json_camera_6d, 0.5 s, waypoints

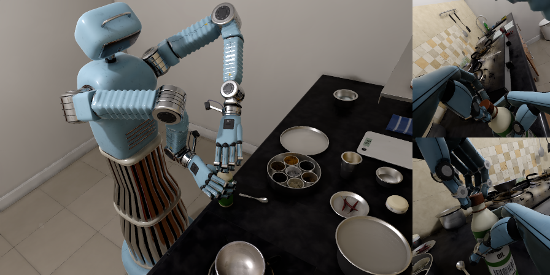R 86 155 1091, 90 25 35, 19 49 -85, 32, tips 17 61 129, 25 108 127, 7 112 128, -11 121 123, -28 120 106. L 62 87 1025, 9 83 55, 18 -56 81, 21, tips 16 -69 128, 26 -108 128, 6 -105 128, -11 -98 122, -27 -101 106. Camera 1730, -10 -79 -60
{"right": {"position": [0.086, 0.155, 1.091], "rotation": [0.383, -0.836, -0.393, 0.190, 0.488, -0.852], "gripper": 0.032, "thumb": [0.017, 0.061, 0.129], "index": [0.025, 0.108, 0.127], "middle": [0.007, 0.112, 0.128], "ring": [-0.011, 0.121, 0.123], "little": [-0.028, 0.120, 0.106]}, "left": {"position": [0.062, 0.087, 1.025], "rotation": [-0.978, -0.026, 0.206, 0.185, -0.562, 0.806], "gripper": 0.021, "thumb": [0.016, -0.069, 0.128], "index": [0.026, -0.108, 0.128], "middle": [0.006, -0.105, 0.128], "ring": [-0.011, -0.098, 0.122], "little": [-0.027, -0.101, 0.106]}}

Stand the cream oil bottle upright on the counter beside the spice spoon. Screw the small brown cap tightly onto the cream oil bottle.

{"right": {"position": [0.086, 0.159, 1.094], "rotation": [0.392, -0.830, -0.397, 0.192, 0.496, -0.847], "gripper": 0.017, "thumb": [0.017, 0.086, 0.124], "index": [0.023, 0.093, 0.126], "middle": [0.006, 0.097, 0.123], "ring": [-0.011, 0.117, 0.122], "little": [-0.027, 0.117, 0.106]}, "left": {"position": [0.064, 0.091, 1.029], "rotation": [-0.978, -0.026, 0.206, 0.182, -0.584, 0.791], "gripper": 0.006, "thumb": [0.017, -0.075, 0.127], "index": [0.025, -0.102, 0.127], "middle": [0.006, -0.102, 0.127], "ring": [-0.011, -0.098, 0.122], "little": [-0.027, -0.100, 0.106]}}
